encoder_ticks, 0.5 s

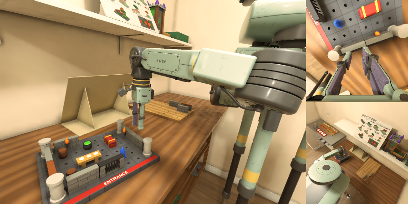R joints -104 103 75 128 71 93 -73, 514 221 115, 1 1 -100, 73 -68 0, 26. Torso joints 617. Base. Camera 254 662 355, 41 -87 -28, -90 -44 6
865,3225,2902,3501,2856,3107,1216,26,617,0,0,2048

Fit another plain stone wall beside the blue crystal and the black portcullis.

1000,3261,2864,3615,2798,3066,1127,26,617,0,0,2048
